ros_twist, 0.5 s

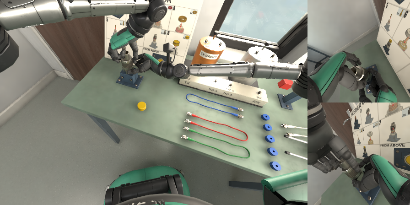R 582 3 76, 1 94 -35, 100 -1 1, 21, tips 16 23 124, 17 74 125, 6 45 62, -10 43 56, -22 42 50. L 588 12 114, 1 -1 -100, -32 -95 0, 50, tips 15 -14 125, 24 -79 125, 6 -79 126, -10 -40 66, -21 -39 60. Base. Camera 182 -15 420, 52 -13 -84, -17 -98 4

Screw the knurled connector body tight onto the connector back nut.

right_twist: {linear: {x: 0.000, y: 0.000, z: 0.000}, angular: {x: 0.00, y: 0.00, z: 0.00}}
right_gripper: {position: 0.006}
right_thumb: {thumb_x: 0.000, thumb_y: 0.000, thumb_z: 0.000}
right_index: {index_x: 0.000, index_y: 0.000, index_z: 0.000}
right_middle: {middle_x: 0.000, middle_y: 0.000, middle_z: 0.000}
right_ring: {ring_x: 0.000, ring_y: 0.000, ring_z: 0.000}
right_little: {little_x: 0.000, little_y: 0.000, little_z: 0.000}
left_twist: {linear: {x: -0.002, y: -0.001, z: 0.000}, angular: {x: 0.00, y: 0.00, z: 0.46}}
left_gripper: {position: 0.050}
left_thumb: {thumb_x: 0.000, thumb_y: 0.000, thumb_z: 0.000}
left_index: {index_x: 0.000, index_y: 0.000, index_z: 0.000}
left_middle: {middle_x: 0.000, middle_y: 0.000, middle_z: 0.000}
left_ring: {ring_x: 0.000, ring_y: 0.000, ring_z: 0.000}
left_little: {little_x: 0.000, little_y: 0.000, little_z: 0.000}
cmd_vel: {linear: {x: 0.000, y: 0.000}, angular: {z: 0.000}}
